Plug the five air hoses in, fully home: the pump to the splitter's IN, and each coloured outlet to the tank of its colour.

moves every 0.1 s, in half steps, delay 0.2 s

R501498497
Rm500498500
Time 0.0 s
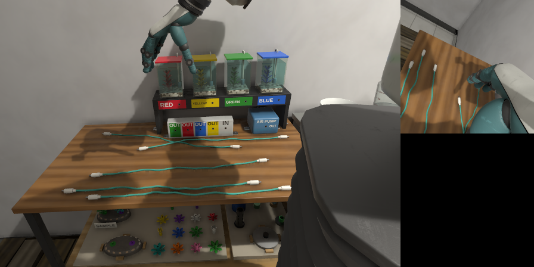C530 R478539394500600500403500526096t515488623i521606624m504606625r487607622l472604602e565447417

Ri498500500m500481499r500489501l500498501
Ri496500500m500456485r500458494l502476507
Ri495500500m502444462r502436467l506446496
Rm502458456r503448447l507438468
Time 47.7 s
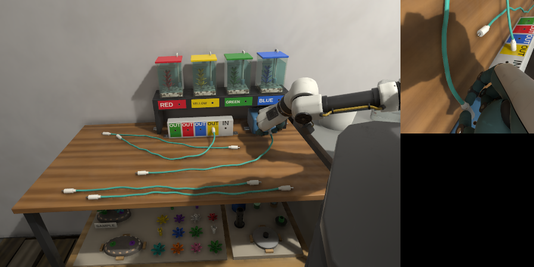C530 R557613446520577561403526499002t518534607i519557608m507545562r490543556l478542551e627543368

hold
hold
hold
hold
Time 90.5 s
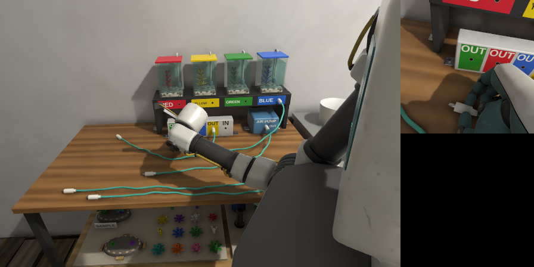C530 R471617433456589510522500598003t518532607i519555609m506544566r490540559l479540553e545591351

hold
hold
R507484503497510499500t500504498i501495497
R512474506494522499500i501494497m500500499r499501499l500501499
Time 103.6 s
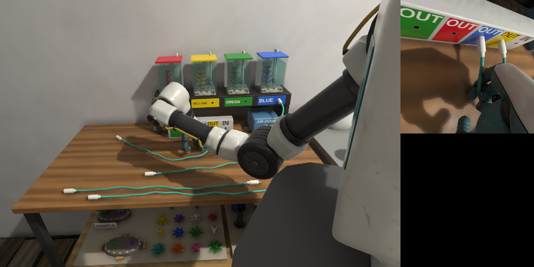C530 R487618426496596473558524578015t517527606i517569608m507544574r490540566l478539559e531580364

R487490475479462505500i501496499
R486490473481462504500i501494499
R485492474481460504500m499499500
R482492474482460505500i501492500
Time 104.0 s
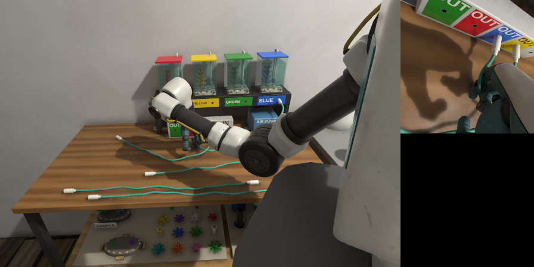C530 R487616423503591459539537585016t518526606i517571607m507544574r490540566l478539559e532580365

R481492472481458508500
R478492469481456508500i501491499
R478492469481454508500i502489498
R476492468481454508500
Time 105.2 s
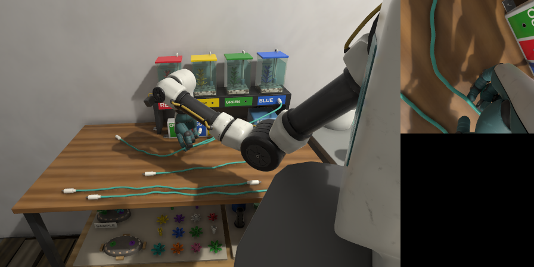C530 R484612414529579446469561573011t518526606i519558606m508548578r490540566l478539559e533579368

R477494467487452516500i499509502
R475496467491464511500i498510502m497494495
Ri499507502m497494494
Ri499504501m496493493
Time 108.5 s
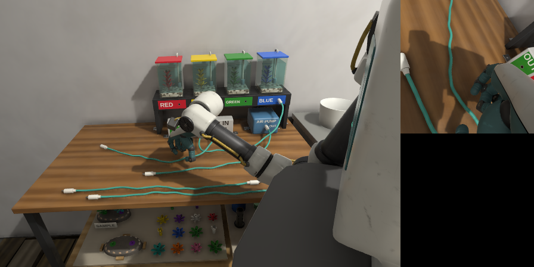C530 R479617413496600493433503574029t516516607i516578608m506544574r490540566l478539559e553593350

hold
hold
hold
R497486495504490502500t501510500i501489500
R493476493509480503500t500503499i500497499
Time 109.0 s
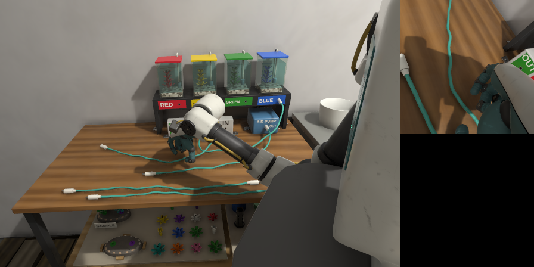C530 R478617413495600494433501574029t516516607i516578608m506544574r490540566l478539559e555594349

R492476491512470504500t500502500i500496500
R490482490513466505500t500501500i500496500
R489486491515464507500i501495500
R488488489516462509500
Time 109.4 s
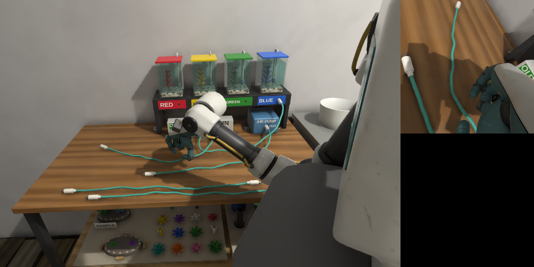C530 R477614412494600499425496566022t516521606i517573607m506544574r490540566l478539559e556594349

R489490491515462507500t501504500i500498500
R488490489515462507500
R486490490516462509500t501502500i499500500
R488492489516462509500t500501499i500497499
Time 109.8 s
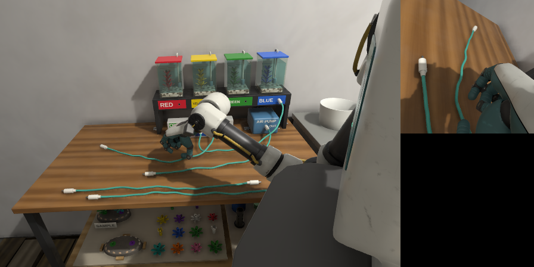C530 R474612411488599507410486541016t517524607i517567608m506544574r490540566l478539559e561594352

R489492491515462507500t500501500i500499500
R489492491515462507500t500501499i500498499
R488492489515462507500t500501500i500501500
R488492489515464507500
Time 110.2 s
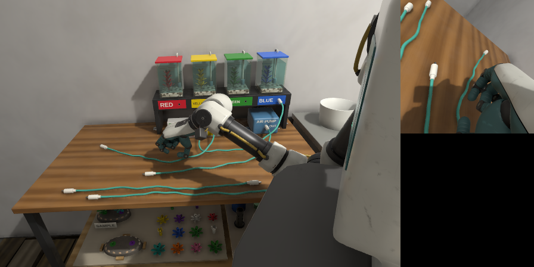C530 R472611410480597513403478514014t517526606i517566607m506544574r490540566l478539559e564593355

R488492489515462507500
R488494489515462507500
R488494489515462507500
R489494491515464507500
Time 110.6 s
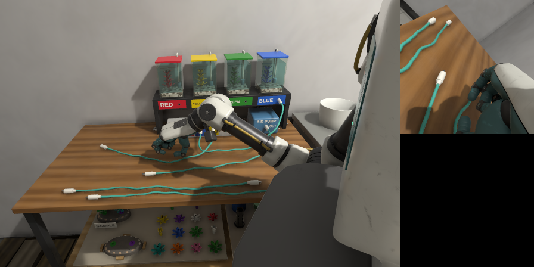C530 R469610408472595517404474490013t517527606i517567607m506544574r490540566l478539559e566592359

R488494489516462509500
R488496489515462507500
R488496489515462507500
R489496491515464507500
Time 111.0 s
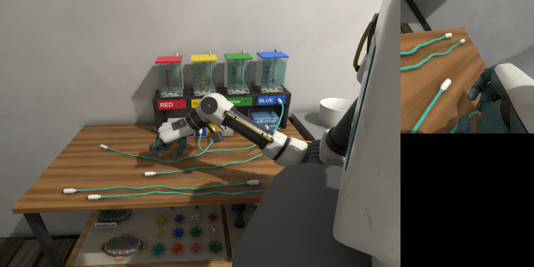C530 R466609406462591518413472459013t517527606i517567607m506544574r490540566l478539559e566590365

R490498490515464507500
R488496489515462507500
R488496489515462507500
R488498489515462507500
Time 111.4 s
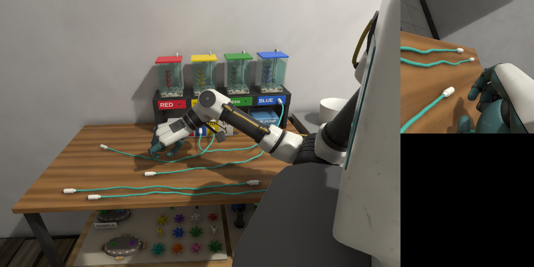C530 R464609405454587517426473439013t517527606i517567607m506544574r490540566l478539559e564589368

R489498488515462507500
R488498489515462507500
R489498491515462507500
R490500490515462507500
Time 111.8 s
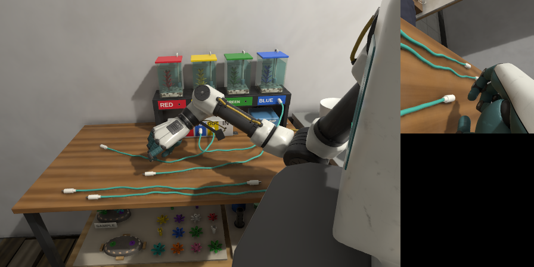C530 R461609403446583512446477419013t517527606i517567607m506544574r490540566l478539559e559586371

R490500490515464507500
R489502488515464507500
R490502490516462506500
R490504490516462506500
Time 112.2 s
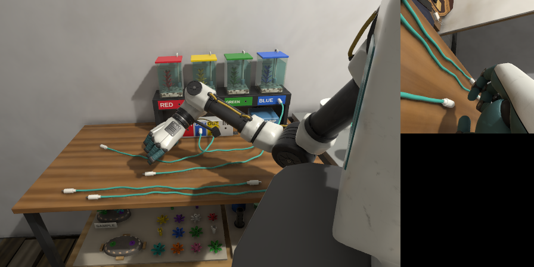C530 R458610401439579505473485405013t517527606i517567607m506544574r490540566l478539559e551583373

R489506491516462506500
R490508490515464507500
R492514491512470506500
R493520493509480503500
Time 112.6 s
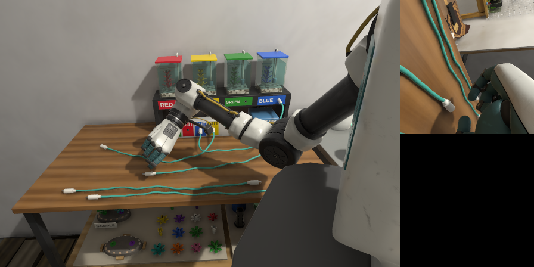C530 R456611399435576496500495400013t517527606i517567607m506544574r490540566l478539559e542580374

R495514493506490501500
hold
hold
R502510496500504500500
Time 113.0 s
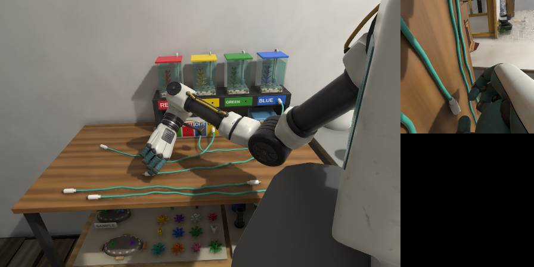C530 R454615398434574492512500401013t517527606i517567607m506544574r490540566l478539559e539579373

R502524496500510500500
R502528496
R501520497
R499514498
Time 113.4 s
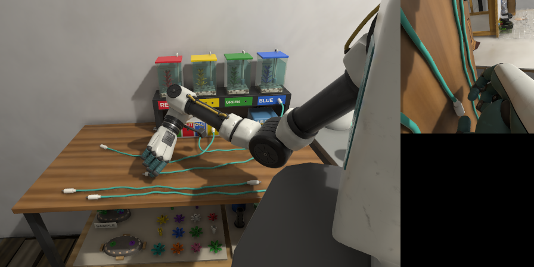C530 R454617398434574494509500400013t517527606i517567607m506544574r490540566l478539559e540580372

R501508497
R501504497
Ri500500501
Rt501499501
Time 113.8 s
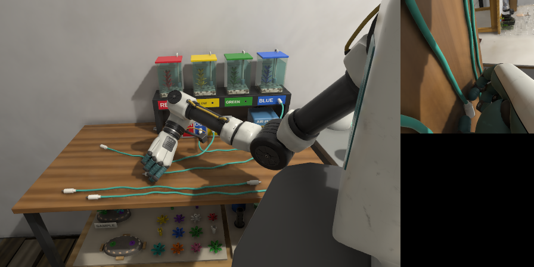C530 R454621398433574495508500400013t517527606i517567607m506544574r490540566l478539559e540580372

Rt501504501i500496501
hold
hold
Rt501503500i501495500
hold
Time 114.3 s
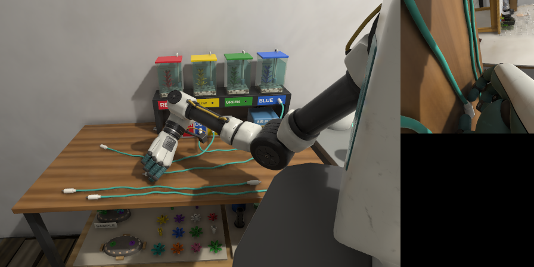C530 R454620397433574495508500400009t517530606i518565607m506544574r490540566l478539559e540580372

Ri501495500
Rt500497500i500496500
Ri500496500
Ri500496501
hold
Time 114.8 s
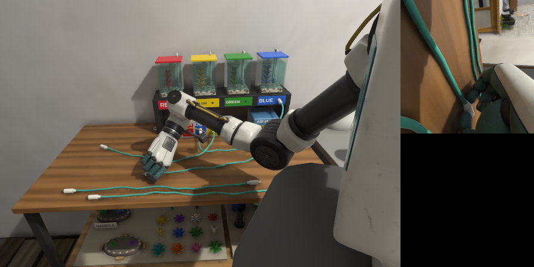C530 R454620397433574495508500400006t517531606i518561607m506544574r490540566l478539559e540580372

Ri501496501
R503504501i501495500
hold
Ri500495500
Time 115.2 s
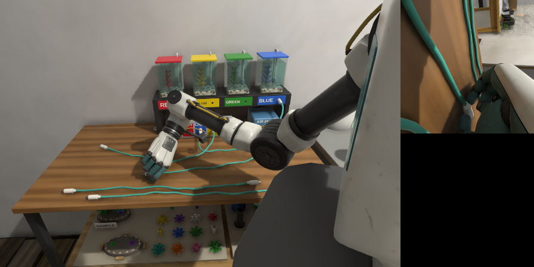C530 R454620397433574495508500400007t517529606i518559608m506544574r490540566l478539559e540580372

Ri500496500
Ri500496501
Ri501496500
Rt501501500i500499500
